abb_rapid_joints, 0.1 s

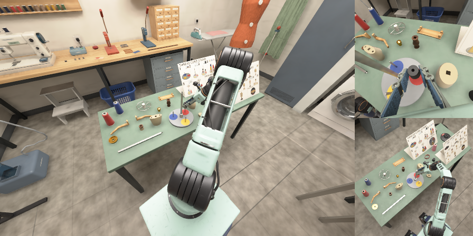R joints 63 51 9 85 -136 -52 -118, 490 -389 102, 55 32 -77, 50 -87 0, 34. Torso joints 349. Base. Camera -17 87 704, 53 -41 -74, -61 -79 0
MoveAbsJ [63.1,51.0,8.5,85.4,-136.0,-51.7,-118.1], vmax, fine, tool0;
g_MoveTo 34.3;
Set_torso [349.2];
Set_base [0.0,0.0,0.0];

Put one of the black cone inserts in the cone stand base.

MoveAbsJ [63.2,53.3,8.7,85.1,-135.4,-50.2,-119.9], vmax, fine, tool0;
g_MoveTo 0.1;
Set_base [-0.1,0.0,0.0];
